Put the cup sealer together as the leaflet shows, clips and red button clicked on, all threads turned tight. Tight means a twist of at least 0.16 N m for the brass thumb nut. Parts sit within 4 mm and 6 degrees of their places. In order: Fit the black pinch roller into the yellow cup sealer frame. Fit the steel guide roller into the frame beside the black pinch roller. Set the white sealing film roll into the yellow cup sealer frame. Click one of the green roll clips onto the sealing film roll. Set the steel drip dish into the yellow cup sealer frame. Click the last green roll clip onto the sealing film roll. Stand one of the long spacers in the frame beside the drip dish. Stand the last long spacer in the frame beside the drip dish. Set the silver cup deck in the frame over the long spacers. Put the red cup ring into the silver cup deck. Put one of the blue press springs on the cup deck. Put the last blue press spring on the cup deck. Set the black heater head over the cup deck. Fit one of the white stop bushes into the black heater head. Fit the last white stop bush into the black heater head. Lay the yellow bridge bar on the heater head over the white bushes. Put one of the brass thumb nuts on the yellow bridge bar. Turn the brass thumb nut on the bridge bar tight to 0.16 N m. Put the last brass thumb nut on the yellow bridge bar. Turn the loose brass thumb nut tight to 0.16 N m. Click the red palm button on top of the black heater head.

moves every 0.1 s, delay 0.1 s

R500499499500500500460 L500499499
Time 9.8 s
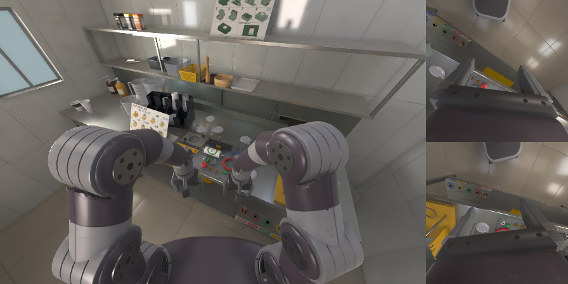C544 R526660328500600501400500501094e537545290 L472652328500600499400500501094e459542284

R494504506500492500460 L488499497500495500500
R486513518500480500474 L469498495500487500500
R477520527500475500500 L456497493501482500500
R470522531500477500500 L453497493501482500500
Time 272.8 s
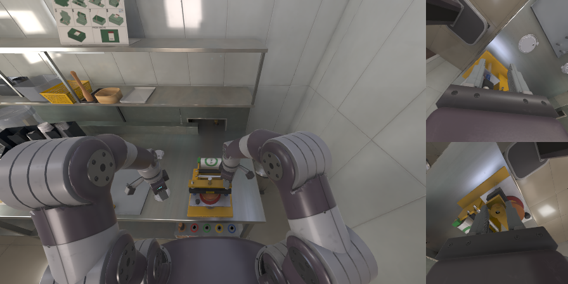C544 R517655340499600501468501405038e535551291 L444651324500600500444501583050e450542279

R500499499500443500500
R501499499501443500500
R501499499501443500500
R501499499500443500500
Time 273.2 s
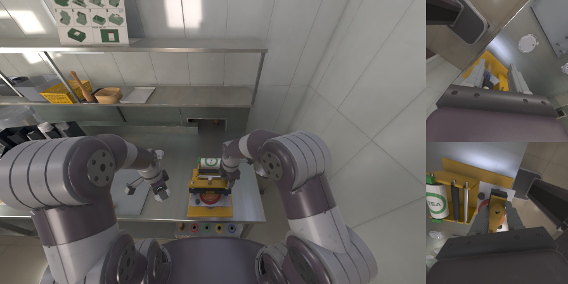C544 R517654340499600501541501409038e535551291 L444651324500600500444501583050e450542279

R500499499500443500462
R500499499501458500500
R501499499501481500500
hold
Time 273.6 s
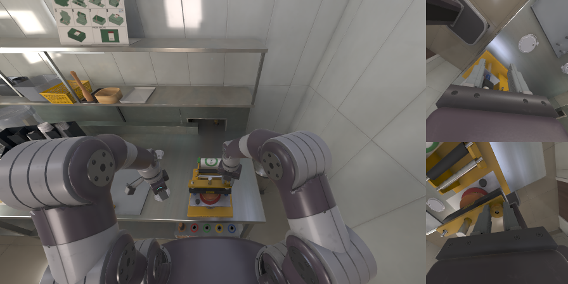C544 R517654340499600501596501473029e535551291 L444651324500600500444501583050e450542278

R501499499500500500500
R501499499500515500500
R501499499500538500500
R501500499500552500500
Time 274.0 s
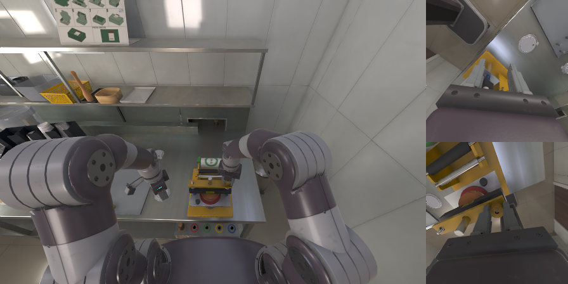C544 R517654340499600501595501469028e535551291 L444651324500600500444501583050e450542279

R500500499500556500500
R500500499499556501500
R500500499499557501500
R500500499500557500500
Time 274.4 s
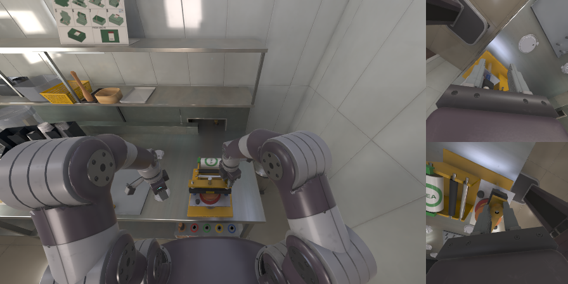C544 R517654340499600501544501410028e535551291 L444651325500600500444500583050e449542279

R500500500500558500500e500503498
R500500500499557500500
R500500500499557500500
R500500500500557501500 L500499500
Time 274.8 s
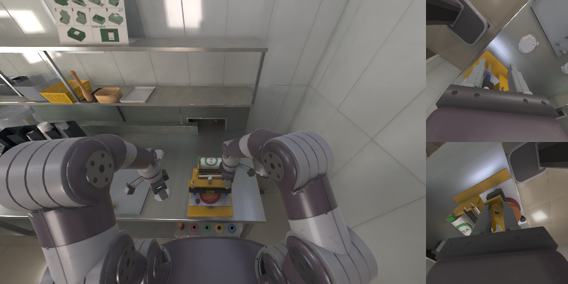C544 R517653340500600501461501408028e535550291 L444650325500600500444500583050e450542278

R500500501500557501500
R500500501500557501500
R500500501500557501500
R501500501500557501500
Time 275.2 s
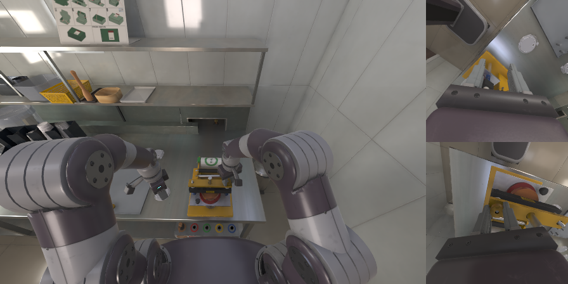C544 R517653340500600501405500467028e535550291 L444650325500600500444500583050e450542278

R501500501500558501500
R501500501500557500500
R501500501500557500500
R501500501500557500500
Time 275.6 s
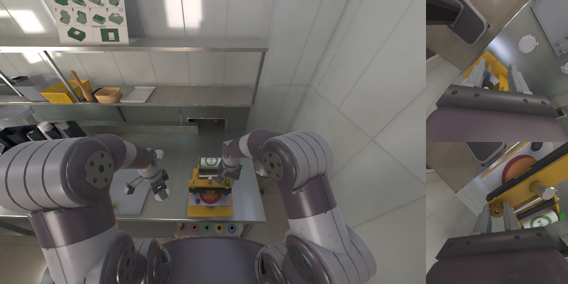C544 R517654340500600501413499549028e535550291 L444650325500600500444500583050e450542278

R501500500500557500500
R501500500500557501500
R501500500500557501500
R501500500500557500500
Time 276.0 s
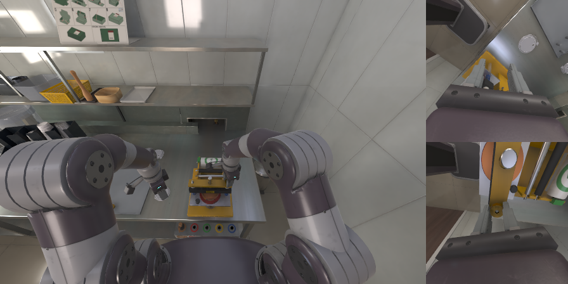C544 R517654340499600501479499598027e535550291 L444650325500600500444500583050e450542278

R501500500500557500500
R501500500500557500500
R501500500500558500500
R501500500500542500500
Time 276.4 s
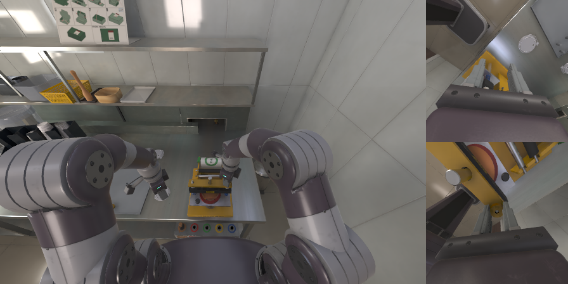C544 R517654340500600501550499586027e535550291 L444650325500600500444500583050e450542278

R501500500500520500500
hold
hold
R501500500500499501511
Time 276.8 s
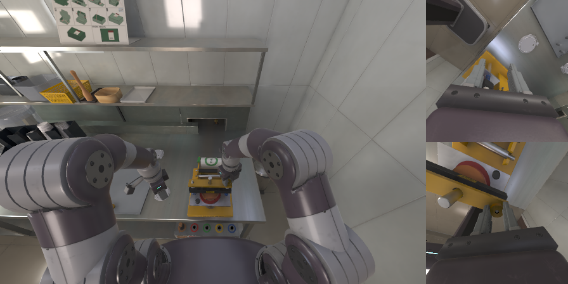C544 R517654340500600501585500552027e535550291 L444650325500600500444500583050e450542278

hold
hold
hold
hold
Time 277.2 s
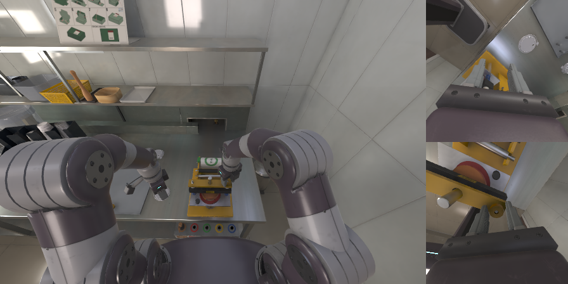C544 R517654340499600501585500553038e535550291 L443650324500600500444501583050e450541278

R500499499500485500500
R500499499500463499500
R501499499501448499500
R501499499501444500500
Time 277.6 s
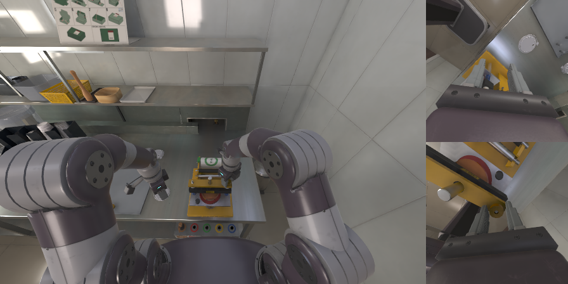C544 R517654340499600501569500573038e535550291 L443650324500600500444500583050e450541278

R500499498500443500500
R500499499500442500500
R500499499500443500500
R501499499500443500500
